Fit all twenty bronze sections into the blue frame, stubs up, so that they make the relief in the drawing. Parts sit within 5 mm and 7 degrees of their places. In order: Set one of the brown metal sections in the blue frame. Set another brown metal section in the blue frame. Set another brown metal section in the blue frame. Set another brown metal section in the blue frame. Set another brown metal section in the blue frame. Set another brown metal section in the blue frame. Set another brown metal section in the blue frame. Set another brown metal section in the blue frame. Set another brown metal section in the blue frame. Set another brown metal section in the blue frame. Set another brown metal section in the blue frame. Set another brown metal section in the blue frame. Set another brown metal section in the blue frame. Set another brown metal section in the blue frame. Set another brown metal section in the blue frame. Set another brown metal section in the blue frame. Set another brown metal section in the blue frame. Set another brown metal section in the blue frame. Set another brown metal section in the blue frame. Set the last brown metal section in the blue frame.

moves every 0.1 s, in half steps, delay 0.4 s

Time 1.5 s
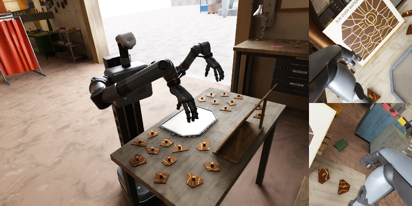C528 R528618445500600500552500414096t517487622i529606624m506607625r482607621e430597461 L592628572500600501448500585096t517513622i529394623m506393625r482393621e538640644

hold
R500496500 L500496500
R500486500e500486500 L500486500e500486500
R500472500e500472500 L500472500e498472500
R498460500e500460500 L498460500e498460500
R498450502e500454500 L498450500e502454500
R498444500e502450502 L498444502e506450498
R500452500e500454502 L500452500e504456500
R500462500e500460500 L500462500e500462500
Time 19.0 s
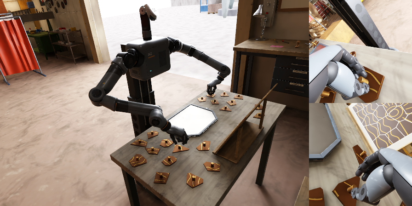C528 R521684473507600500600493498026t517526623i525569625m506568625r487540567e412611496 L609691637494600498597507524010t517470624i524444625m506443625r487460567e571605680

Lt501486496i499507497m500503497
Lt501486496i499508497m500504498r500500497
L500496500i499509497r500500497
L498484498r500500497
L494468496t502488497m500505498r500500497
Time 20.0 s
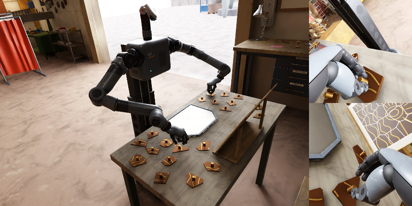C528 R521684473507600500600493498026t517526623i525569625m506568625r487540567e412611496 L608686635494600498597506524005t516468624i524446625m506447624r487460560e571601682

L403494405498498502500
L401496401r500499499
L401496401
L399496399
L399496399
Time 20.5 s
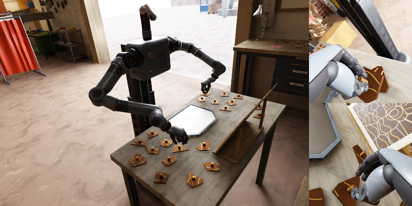C528 R521684473507600500600493498026t517526623i525569625m506568625r487540567e412611496 L587679615494600499597506525004t516467623i524446625m506447624r487458557e568600684

L399496399
L401496401
L401496403
L401496401498500502500
L401496401
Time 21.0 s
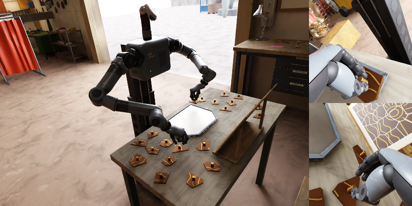C528 R521684473507600500600493498026t517526623i525569625m506568625r487540567e412611496 L560679587494600499597506525004t516467623i524446625m506447624r486457556e571613674

L401496403
L401498403498498500500e475562399
L403498403e467556395
L411504413e467540401
L420512424e467528413
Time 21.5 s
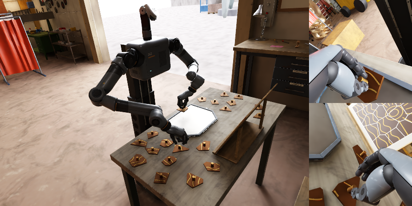C528 R521684473507600500600493498026t517526623i525569625m506568625r487540567e412611496 L533679560493600499597507525004t516467623i524446625m506447624r486457556e571632651

L442522444t504483494i499512495
L463530463
L483530481
L496524494
hold
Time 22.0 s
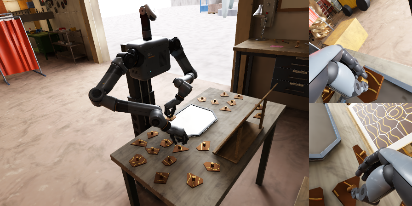C528 R521684472507600500600493498026t517526623i525569625m506568625r487540567e412611496 L511681538494600499596506526004t516467623i524446625m506447624r486457556e562642626

hold
L500500500
hold
R500502500
R498514498 L502504500502504502500
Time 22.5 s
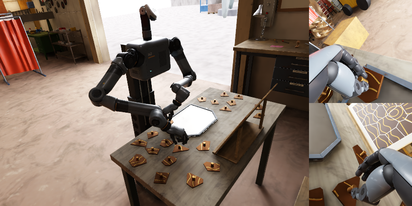C528 R521684473507600500600493498026t517526623i525569625m506568625r487540567e412611496 L509687535493600498596507526004t517467623i524446625m506447624r486457556e560643623

R498524496t500503500i500497500m500497500 L502510498502506504500
R498528498t500505500i500495500m500495500 L502512498502504502500
R498524500i500495500m500495500 L500512500
R498516500t500504500i499495500m500495500 L500510500
R500510502t500504500i499495500m500495500 L498506502
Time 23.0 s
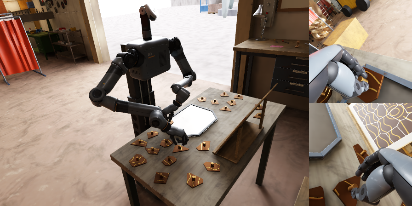C528 R520687472507600500600493498025t517526623i525568625m506568625r487540567e413612496 L509688535492600499597508524004t517467623i524446625m506447624r486457556e561643622

Rt500504500i499495500m500495500 L496502502
R500502500t500504500i499494500m500495500 L494500500
Rt500499500i499494500m500494500 L494500500
Ri500499500m500494500 L494502500t501487496i499509496m500504498
Rt500502499i500497499m500499499 L496500502t501495499i500503499m500501500
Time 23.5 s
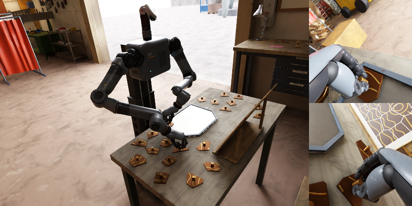C528 R520691472507600500600493498011t517532624i525560625m506559625r487540567e414614497 L509691535492600500597508523004t517467623i524446625m506447624r486457556e560643622

Rt501511497i500495498m500498498r500500498 Lt500499500i500499500m500499500
Rt501517495i499493497m500496497r500500497 L498500500t500501500i500498500m500498500
Rt501515496r500500497 Li500498500m500497500
Ri499492497r500500497 Lt501501499i500497500m500497500
R502496500m500495497r500500497 L500498500t501504499i501493500m500493500r500501502
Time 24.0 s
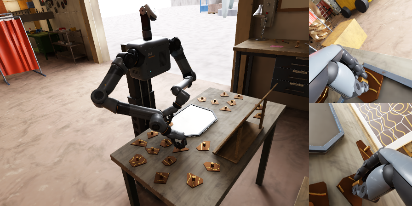C528 R520691472507600500600493498007t517533623i524556625m506555625r487540567e414614497 L508691535492600500597508523006t517469624i524445625m506447624r486457556e560643622

R502484500r500500497 L500488500t500505500i501491500m500491501r500501505
R502468502 L502474502r500502506
R504452508t502514495i499491497m500494497r500500497 L506462504t500500501r500502506
R508444514i499492497 L512458510t500497500r500501505
R515452524500502500500t502515495i499491497m500493497r500501497 L529464521500496500500r500500504
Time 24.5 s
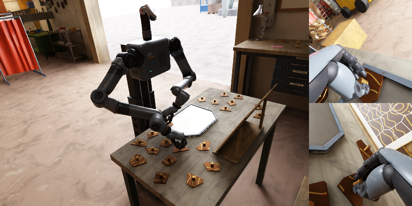C528 R520690472507600500600493498005t517535623i524556625m506555624r487540562e414614497 L507690535492600500597508523018t517474623i525438625m506439624r487458558e560643622

R521468533500504500500t502517494i499490496m500492496 L553476534e517490547
R525484541500504500500i499489496 L578490552500494500500e522484569
R527494545500504500500r500501499 L596498565500492500500e529474587
R527498547500504500500 L608502573500492500500e531464593
R527498545500504500500 L614502577500492500500e527456593
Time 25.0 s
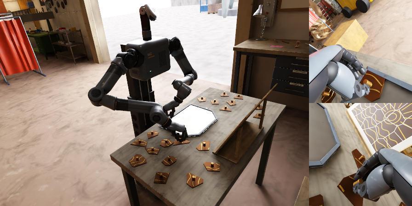C528 R523679477507600500600493497004t517535623i524556625m506555624r487541558e412611497 L514680539492600499597508525021t517472623i525435625m506436625r487460566e564641627

R527498545500504500500 L616502577502492498500e521450589
R527498545500504500500 L616502575502492498500e518448581
R525498545500504500500 L616502575502490500500e512446572
R527498543500504500500 L614504575502490500500e508448564
R527498545500504500500 L616504577500492498500e506448554
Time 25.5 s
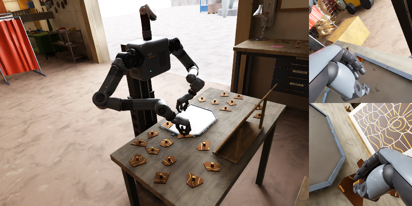C528 R531678489507600500599493493004t517535623i524556625m506555624r487542557e415621502 L543680559492600498594508532021t517472623i525434625m506435625r487460566e571631653

R527500543 L616502577500492498500e505454544
R523504541500502500500 L616502577502492500500
R521512535500504500500 L616502577502492500500
R515524526 L610506571500492498500
R510532516 L604510569500492498500
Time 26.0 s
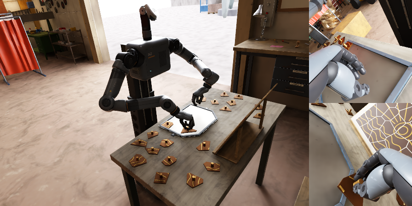C528 R538679501507600500599493489004t516535623i524556625m506555624r487542557e421630507 L574680580493600497591508540021t517472623i525434625m506435625r487460566e573617670

R504530508t503518494r500501500 L584514557502494498500
R500522502 L563516542502494498500
R500510502 L535514525
L516510512
R498498500
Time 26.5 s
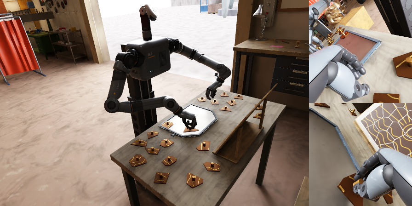C528 R541685507506600499599494487004t517535623i524556625m506555624r486542557e425635512 L603682600493600496588508547021t517472623i525434625m506435625r487460566e574611673

L500502500
hold
hold
R500500502498506500500 L500514500
R500502502496508502500 L500528500t500498500i500504500m500503500
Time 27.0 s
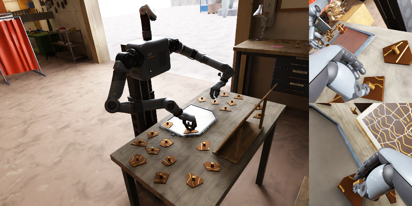C528 R541687507507600499599493487004t517535623i524556625m506555624r486543557e425636512 L608684603494600497587507548021t517472623i525434625m506435625r487460566e575611672

R498506502 L500530500t500496500i499506500m500505500
R500510502500502500500 L498524502t500496500i499506500m500505500
R500510500 L498516500t500496500i499507500m500505500
R500506500 L498510500t500501500i499507500m500505500
R502502496 L500504500i499507500m500506500
R506502494t503513496i499492497m500494498 L500502500i500503499m500506500
